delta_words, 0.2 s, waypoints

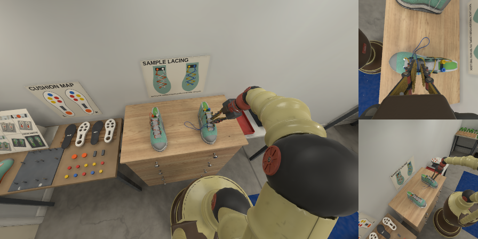R 210 645 458, -37 91 21, -22 -30 93, 12. Camera 1729, 0 81 58, 100 -1 0

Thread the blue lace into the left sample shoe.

R right 16 up 3 away 6 tipnear 5 ccw 1 tipleft 14
